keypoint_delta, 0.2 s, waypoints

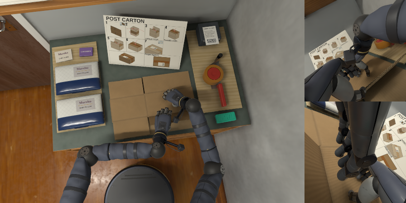R 108 1207 278, -1 100 3, -75 -3 66, 40, tips 13 22 124, 20 79 125, 4 76 125, -12 77 122, -28 79 109. L 89 1125 174, 19 92 35, -10 37 -92, 38, tips 25 -21 123, 21 -74 125, 4 -76 125, -12 -72 122, -28 -74 109. Base. Camera 2034, 0 97 23, 100 0 0

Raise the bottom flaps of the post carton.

R500515505505499490498502495t502497500i501497500m500500500r500500500l501501500 L480526521511487523500513465t493474495i500511498m500506498r500501500l500501500 B500500500
